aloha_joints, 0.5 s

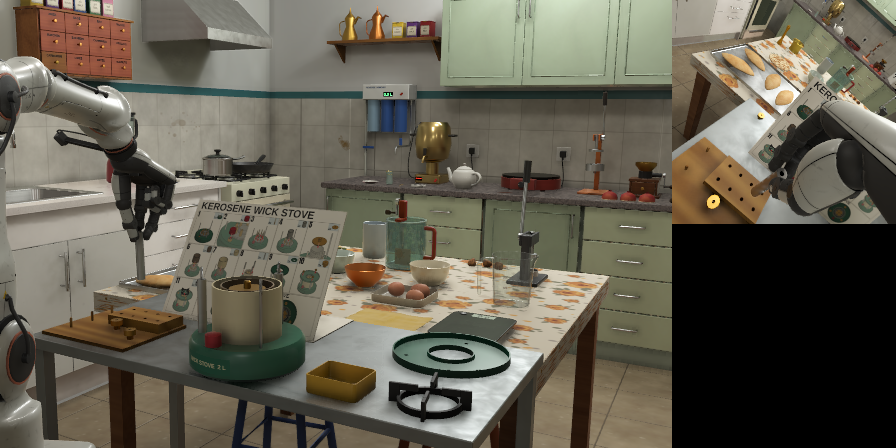R joints 1 -3 101 -25 52 6, 634 -19 226, 3 1 -100, 97 -25 2, 6, tips 21 52 176, 34 78 178, 9 80 177, -15 61 80, -31 59 73. Torso joints 359. Base. Camera -844 -562 483, 99 8 -15, 8 -100 1
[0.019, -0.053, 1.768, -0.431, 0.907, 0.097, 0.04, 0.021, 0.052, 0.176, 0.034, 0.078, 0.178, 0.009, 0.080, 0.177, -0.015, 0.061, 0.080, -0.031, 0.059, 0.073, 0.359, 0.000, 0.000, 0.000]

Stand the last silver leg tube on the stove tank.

[0.125, -0.205, 1.814, -0.674, 1.131, 0.322, 0.00, 0.024, 0.066, 0.172, 0.032, 0.070, 0.175, 0.009, 0.074, 0.174, -0.015, 0.060, 0.080, -0.030, 0.059, 0.073, 0.359, 0.000, 0.000, 0.000]
